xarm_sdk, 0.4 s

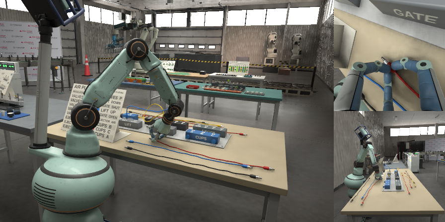R 312 -161 11, 9 56 -82, -12 -81 -57, 8, tips 0 -6 130, 14 5 132, -14 4 132. Base. Camera -808 -748 510, 88 40 -25, 42 -91 3
arm.set_servo_cartesian([311.8, -160.7, 11.1, -145.2, -0.3, -8.8])
arm.set_gripper_position(47)
arm.move_thumb(0.0, -6.2, 129.7)
arm.move_index(14.4, 5.2, 131.5)
arm.move_middle(-13.7, 3.7, 131.6)
base.move(0.0, 0.0, 0.0)

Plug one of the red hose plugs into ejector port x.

arm.set_servo_cartesian([309.8, -172.0, 27.5, -145.1, -0.3, -8.9])
arm.set_gripper_position(196)
arm.move_thumb(0.0, -23.8, 131.8)
arm.move_index(21.8, 11.9, 132.6)
arm.move_middle(-21.3, 10.8, 132.6)
